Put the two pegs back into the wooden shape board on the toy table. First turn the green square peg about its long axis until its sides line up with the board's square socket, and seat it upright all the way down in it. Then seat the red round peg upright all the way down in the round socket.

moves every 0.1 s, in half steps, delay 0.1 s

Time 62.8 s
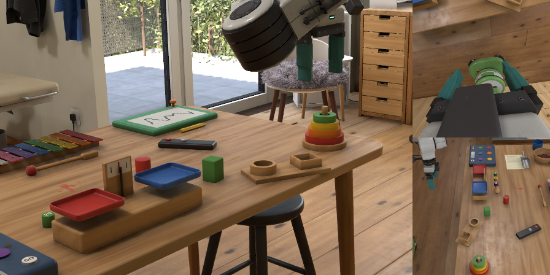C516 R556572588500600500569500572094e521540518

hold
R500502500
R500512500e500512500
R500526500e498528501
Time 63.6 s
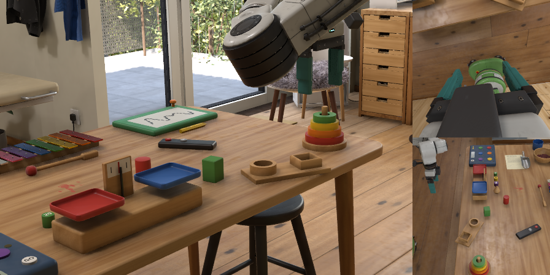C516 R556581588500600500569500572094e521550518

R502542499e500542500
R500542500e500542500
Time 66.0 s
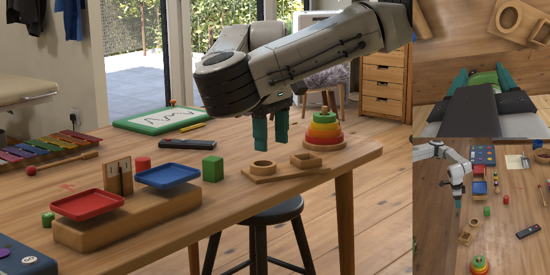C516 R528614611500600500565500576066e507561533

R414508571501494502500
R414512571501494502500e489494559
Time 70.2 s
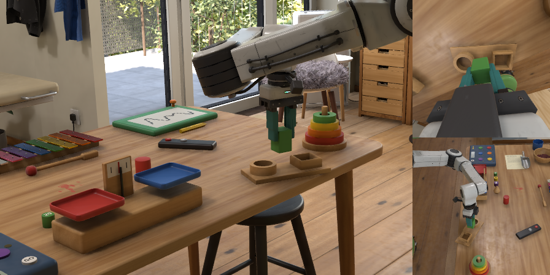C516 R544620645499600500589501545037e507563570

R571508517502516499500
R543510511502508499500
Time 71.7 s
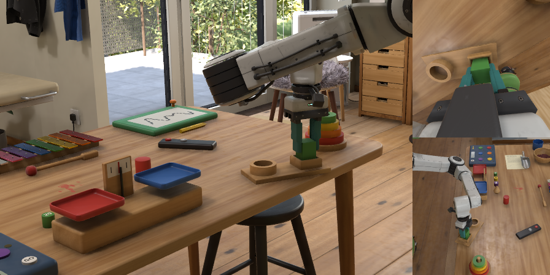C516 R557629648500600500594500535037e511569579

Re499498498
hold
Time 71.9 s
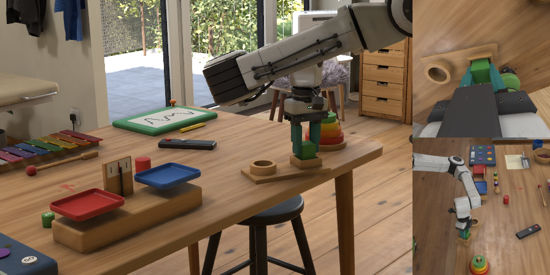C516 R557631648500600500594500535037e511569579

hold
R502502499500500500529
hold
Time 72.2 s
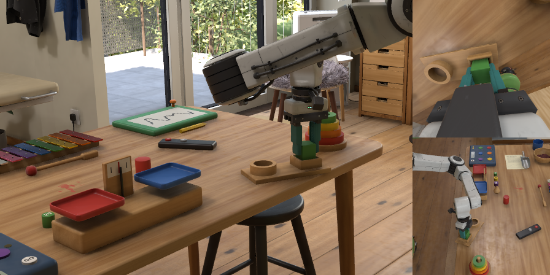C516 R557631648500600500594500535037e511569579

hold
hold
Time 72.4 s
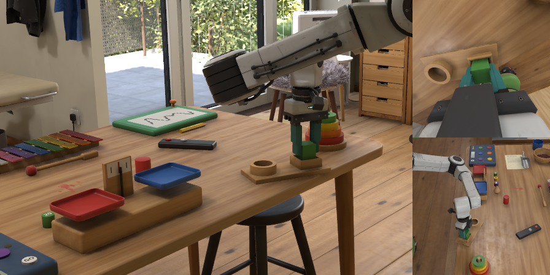C516 R557631648500600500594500535048e511569579

hold
hold
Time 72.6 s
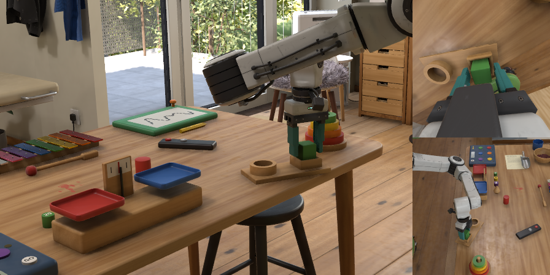C516 R557631648500600500594500535061e511569579

hold
hold
R500494500
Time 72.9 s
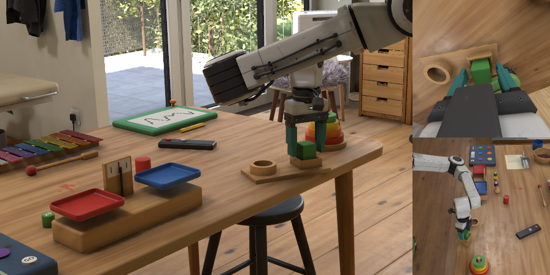C516 R557631648500600500594500535066e511569579

R498472501
R493448501
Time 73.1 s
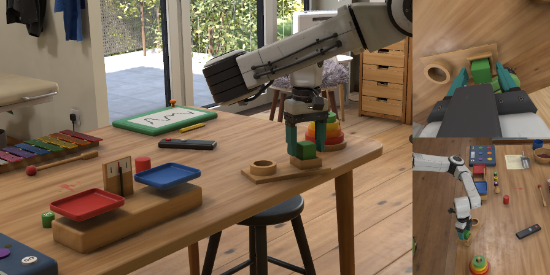C516 R557629648500600500594500535066e511568579

R465436495
R433440491
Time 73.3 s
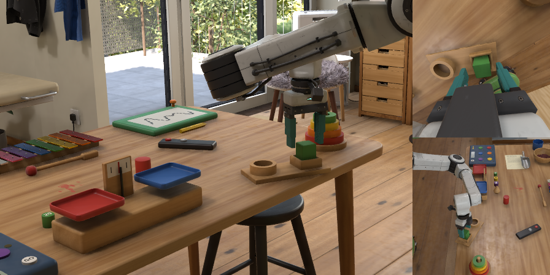C516 R554622648500600500594500535066e509565578

R406460490
R396480490
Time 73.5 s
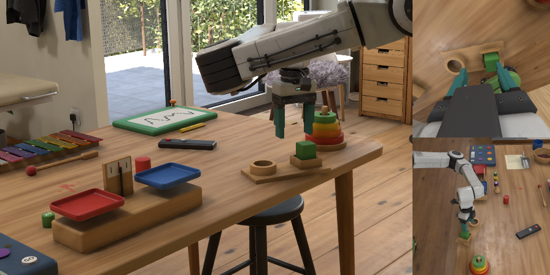C516 R545617647500600500594500535066e507561573

R390492489e484478449
R389496488e486476455
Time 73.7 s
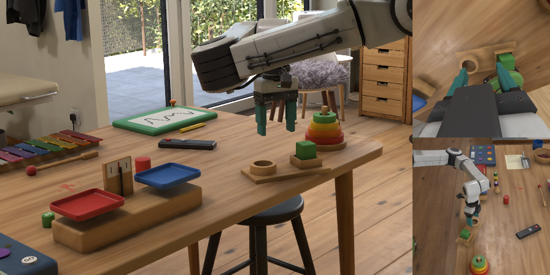C516 R533616646500600500594500535066e505559568

R388498486
R389500488
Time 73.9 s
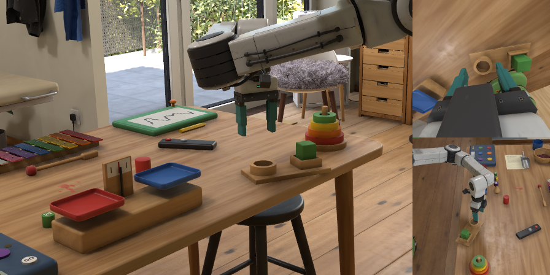C516 R521616645500600500594500535066e504557564

R389500488
R389500488
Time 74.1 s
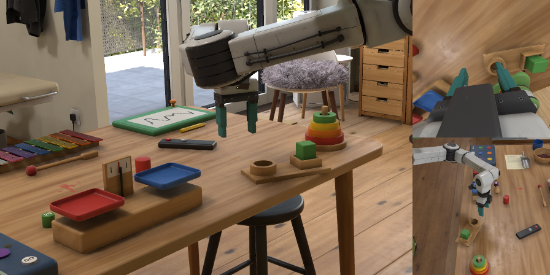C516 R513616644500600500594500535066e504557562

R389500488e495484491
R389500488e496482498
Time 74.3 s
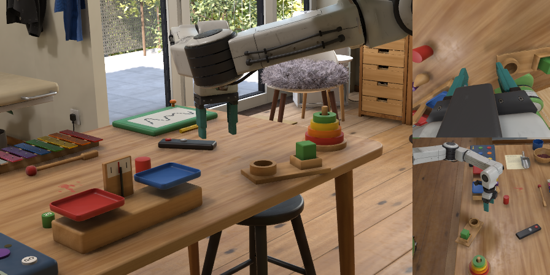C516 R498616643500600500594500535066e503555560

R390498489e497484505
R390500489e499488514
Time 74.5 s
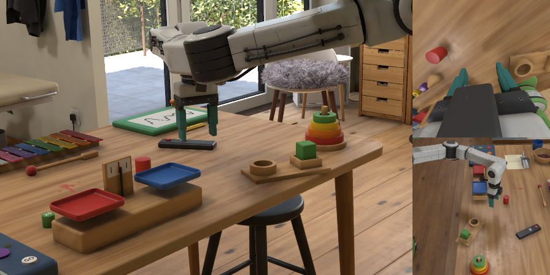C516 R486616641500600500594500535066e503553561

R390502489e499488524
R392506488
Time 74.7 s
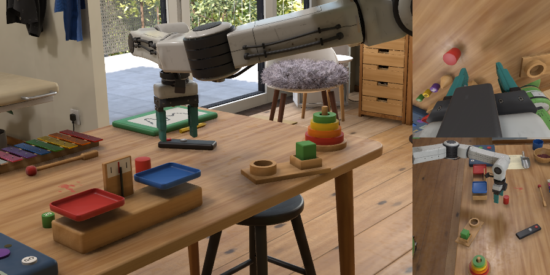C516 R474617640501600500594500535066e503552563

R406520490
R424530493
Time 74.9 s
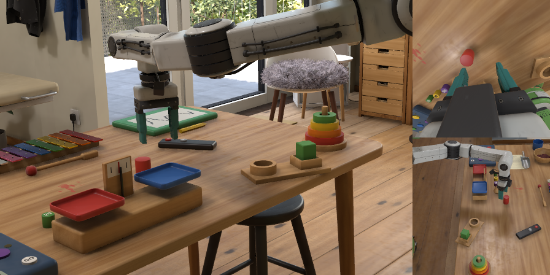C516 R464618639501600500594499535066e503552567

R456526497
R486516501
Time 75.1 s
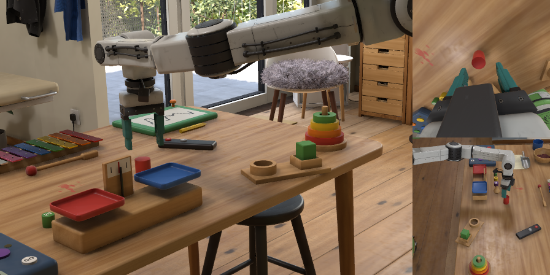C516 R458621639501600500594499535066e504553571

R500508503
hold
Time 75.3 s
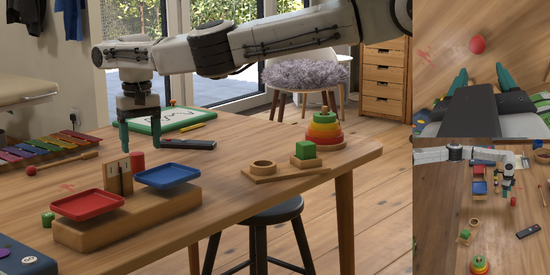C516 R458622639500600500594500535066e504553571

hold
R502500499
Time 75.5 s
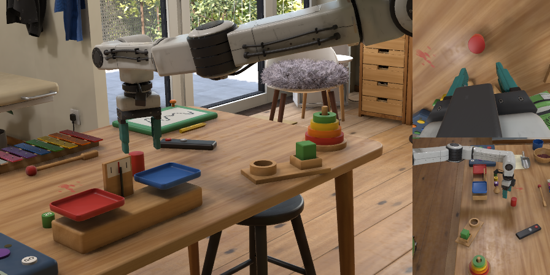C516 R458622639500600500594500535066e504553571

R500500503
R491500520
R485502541
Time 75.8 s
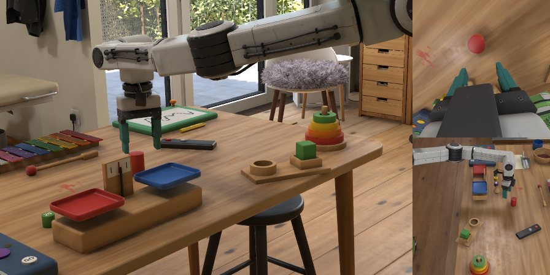C516 R458623639500600500594500535066e505553574

R483510548
R481520547
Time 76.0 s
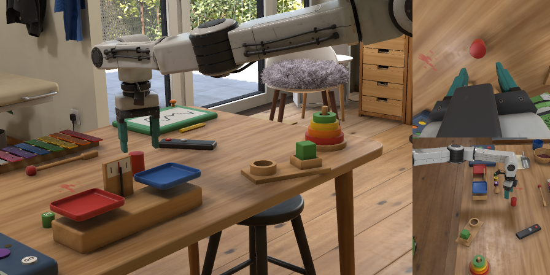C516 R456623643500600500594500535066e506553578

R482530538
R491544523
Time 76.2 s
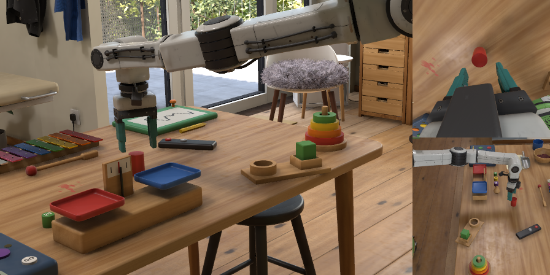C516 R454626649500600500594500535066e511553593

R496550508
R498538501e533510553
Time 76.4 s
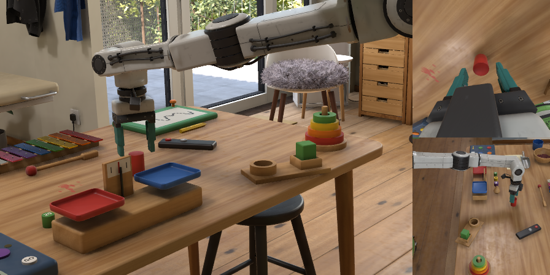C516 R454631651501600500594500535066e515554600

R500516500e521504535
R499504498e507502515
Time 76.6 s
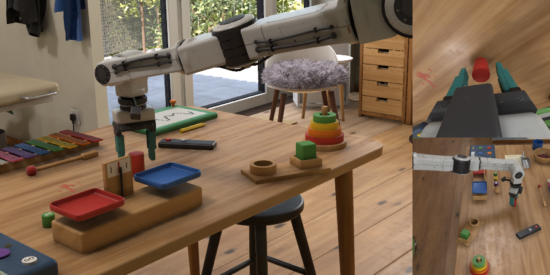C516 R454634651500600500594500535066e518555604

Re501502504
hold
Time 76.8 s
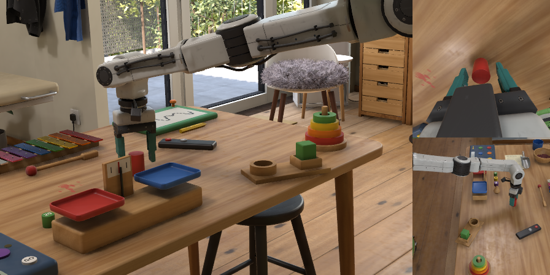C516 R453634651500600500594500535066e518555604

hold
R500498500500500500460
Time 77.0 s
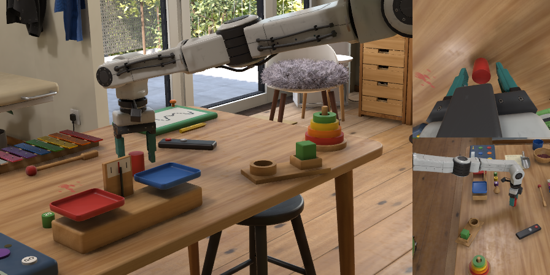C516 R453634651500600500594500535066e518555604

R500500500500500500460
R500500500500500500460
hold
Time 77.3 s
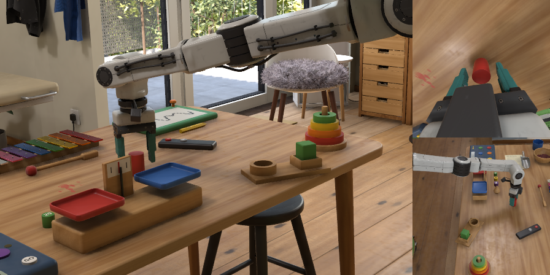C516 R453634651500600500594500535066e519555604

hold
R500498500500500500460
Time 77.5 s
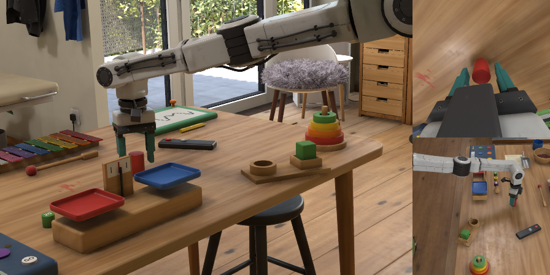C516 R453634651500600500594500535056e519555605

R500498500500500500460
R500498500500500500460
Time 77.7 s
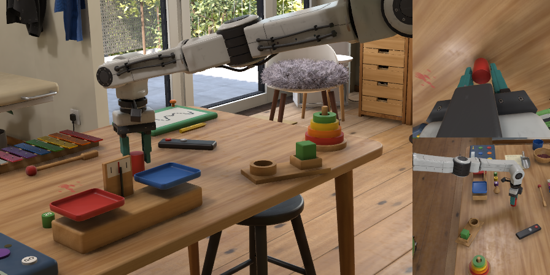C516 R453634651500600500594500535037e519555605

R501500502500500500490
R501500502500500500490
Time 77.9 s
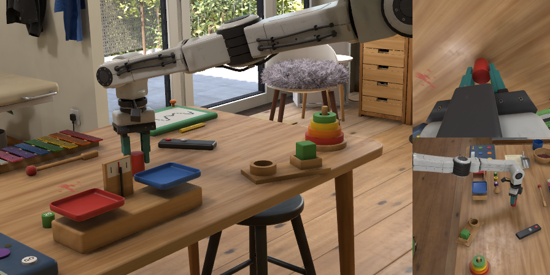C516 R453634651500600500594500535037e519555605

R500494500500500500490e490500488
R500476500
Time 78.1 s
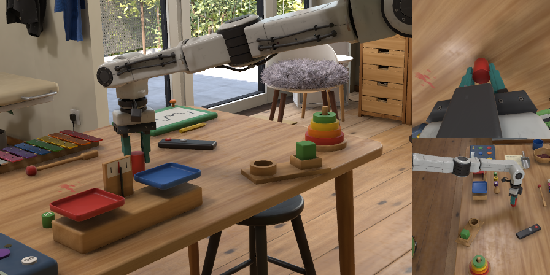C516 R453634651500600500594500535037e519555605

R502454499
R513450497
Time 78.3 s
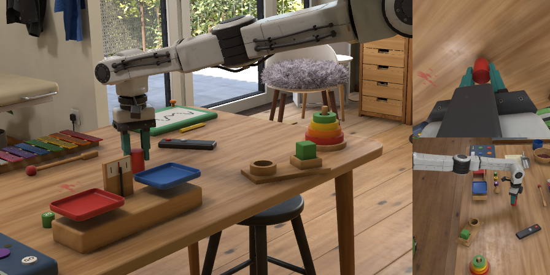C516 R453630651499600500594500535037e513553597

R529458494
R540466493
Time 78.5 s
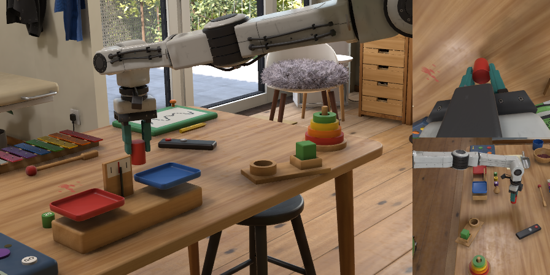C516 R456625651499600500594501535037e509552589

R548466492
R569476490
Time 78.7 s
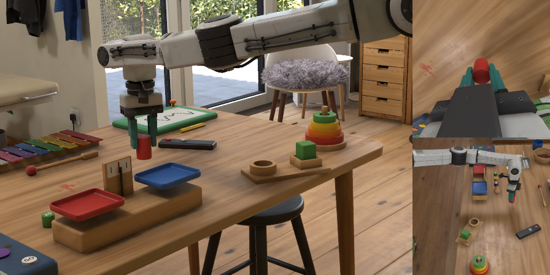C516 R461622650499600500594501535037e507552581

R592488486
R608496483
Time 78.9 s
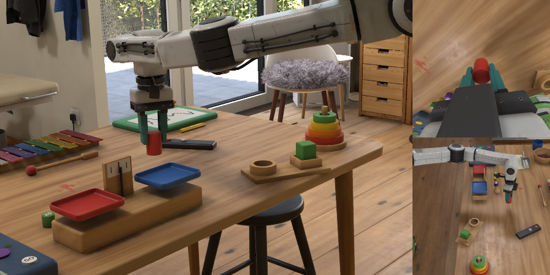C516 R467621649499600500593501535037e505552577

R613498482
R614500481
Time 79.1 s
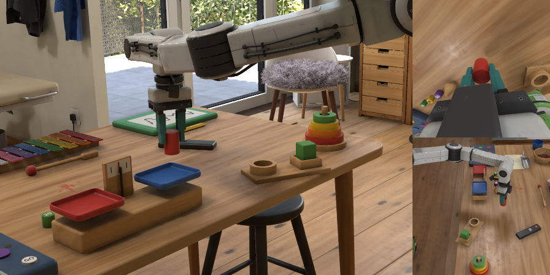C516 R482620646499600500593501535037e504555566

R614500484
R614500484e501512473
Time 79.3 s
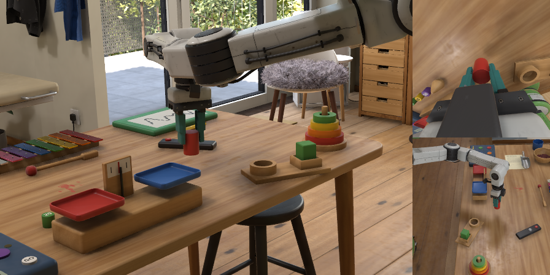C516 R490620644499600500593501535037e504556564

R614502484e502512480
R613500482e503512487
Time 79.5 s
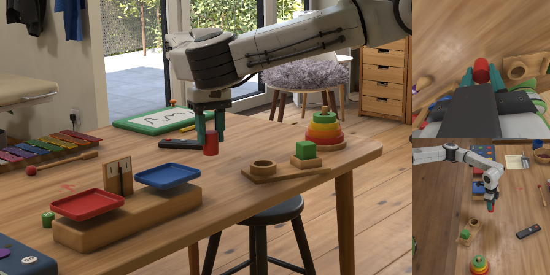C516 R502620642499600500593501535037e504557560

R614502484e503516495
R604504484e504516499
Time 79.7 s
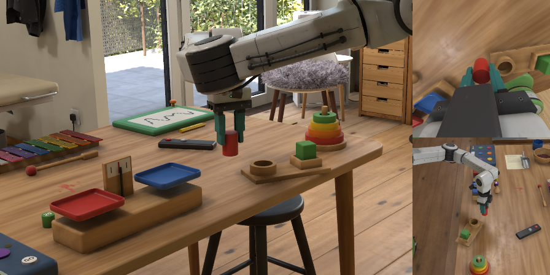C516 R517620640499600500593501535037e504559558

R591510487
R562510493
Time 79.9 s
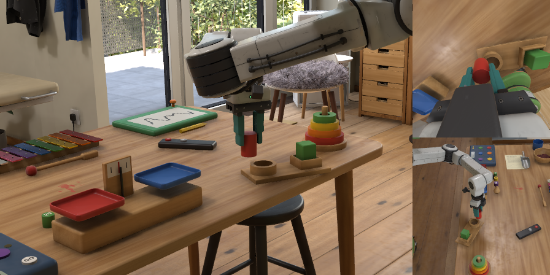C516 R524621639499600500593501536037e504560558

R529512497
R507506499
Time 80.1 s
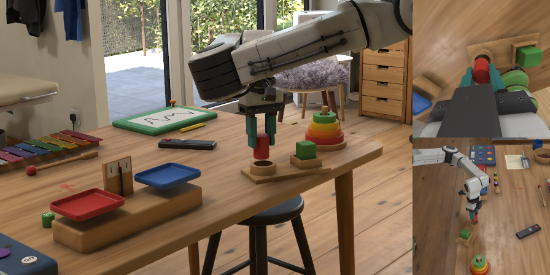C516 R530622638500600500593500535037e505563559

R503502500
hold
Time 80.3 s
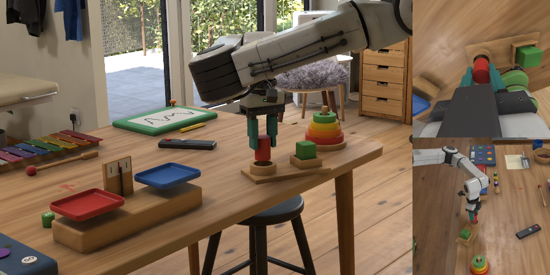C516 R530623638500600500593500535037e505563559

hold
R501506502
R500514503
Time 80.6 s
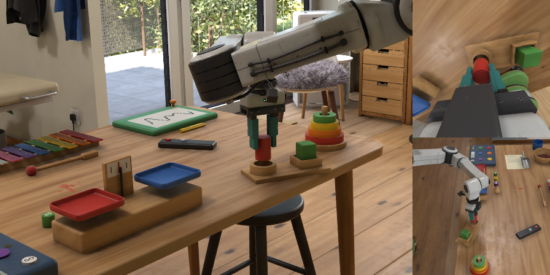C516 R530623638500600500594500535037e505563559

R500522503
R500524500
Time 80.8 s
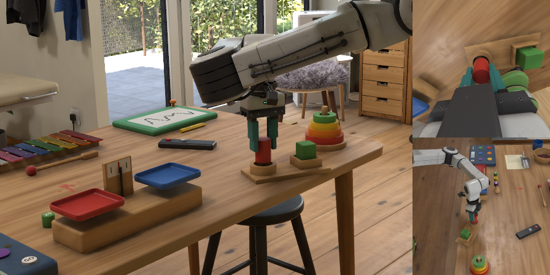C516 R530626638500600500594500535037e506564559

R500524500
R500524500
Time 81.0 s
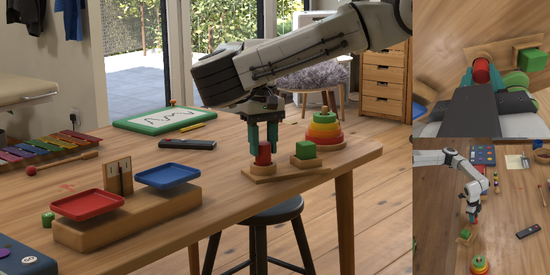C516 R530628638500600500594500535037e506566559

R500520500
R500514500
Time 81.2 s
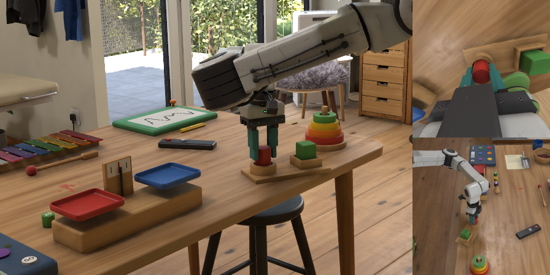C516 R530630638500600500594500535037e506567559

R499508498
hold
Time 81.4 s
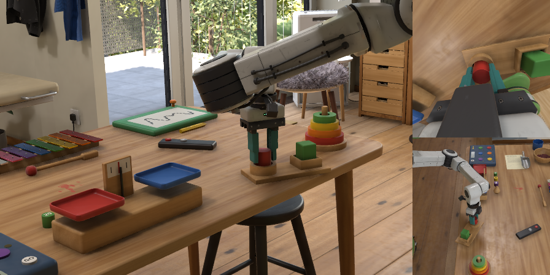C516 R530631638500600500594500535037e507568559

hold
R500502500500500500534
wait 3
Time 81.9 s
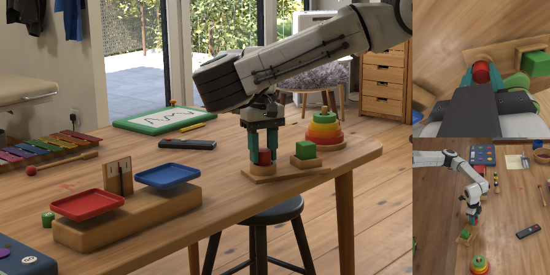C516 R530631638500600500594500535037e507568559

hold
hold
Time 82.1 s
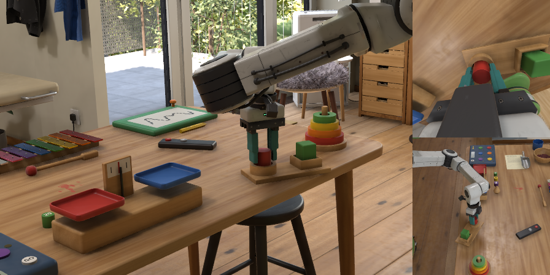C516 R530632638500600500594500535048e507568559

hold
hold
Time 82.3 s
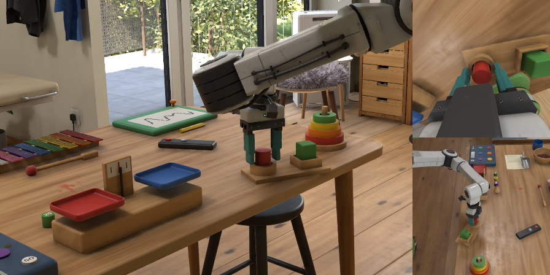C516 R530632638500600500594500535062e507568559

hold
hold
